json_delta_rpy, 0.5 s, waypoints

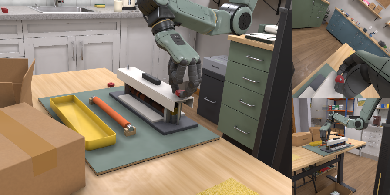R 453 280 129, 1 0 -100, -50 87 0, 20, tips 20 37 148, 30 76 149, 8 76 148, -13 52 68. Base. Camera 714 1079 421, -19 -91 -36, -98 18 5

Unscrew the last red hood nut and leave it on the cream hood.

{"arm": {"position": {"x": -0.5, "y": 1.7, "z": 0.3}, "rotation": {"roll": 0.1, "pitch": 0.4, "yaw": -10.4}, "grip": 0.20, "thumb": {"thumb_x": -0.1, "thumb_y": -1.2, "thumb_z": 0.0}, "index": {"index_x": 0.4, "index_y": 2.5, "index_z": 0.2}, "middle": {"middle_x": 0.0, "middle_y": 2.3, "middle_z": 0.3}, "ring": {"ring_x": 0.0, "ring_y": -0.9, "ring_z": -0.1}}}
